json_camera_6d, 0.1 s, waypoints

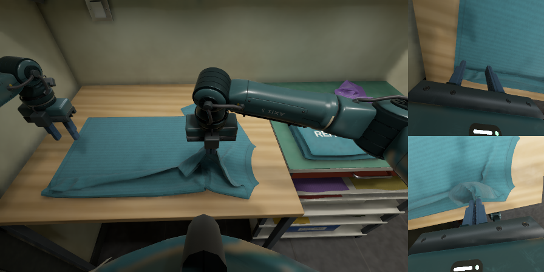R 18 35 530, 2 56 83, 100 -2 -1, 4. L -415 -1 602, 0 69 72, 100 -1 2, 45. Base. Head 0 46. Camera 1362, 0 -70 -72
{"right": {"position": [0.018, 0.035, 0.530], "rotation": [-0.012, -0.828, 0.561, 1.000, -0.019, -0.006], "gripper": 0.004}, "left": {"position": [-0.415, -0.001, 0.602], "rotation": [-0.021, -0.720, 0.693, 1.000, -0.014, 0.016], "gripper": 0.045}, "base": [0.000, 0.000, 0.000], "head": [-0.001, 0.801]}

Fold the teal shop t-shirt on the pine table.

{"right": {"position": [0.020, -0.002, 0.515], "rotation": [-0.004, -0.730, 0.683, 1.000, -0.013, -0.008], "gripper": 0.000}, "left": {"position": [-0.415, -0.001, 0.602], "rotation": [-0.022, -0.716, 0.697, 1.000, -0.015, 0.016], "gripper": 0.045}, "base": [0.000, 0.000, 0.000], "head": [0.000, 0.804]}
